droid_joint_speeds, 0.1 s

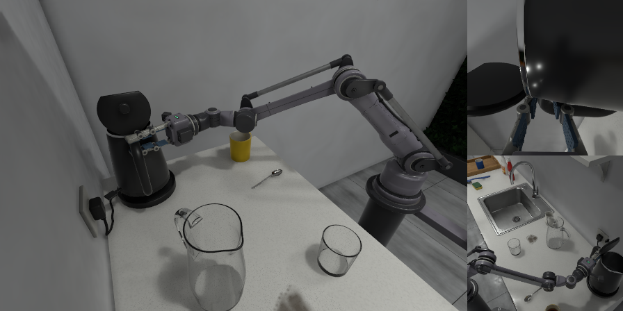R joints 36 49 115 91 48 -3, 715 -301 1127, 98 21 1, 2 -3 -100, 24. Camera 725 261 1451, -37 -72 -58, -89 46 -1

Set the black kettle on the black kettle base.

[0.00, 0.06, 0.11, -0.04, 0.00, 0.00, 1.00]
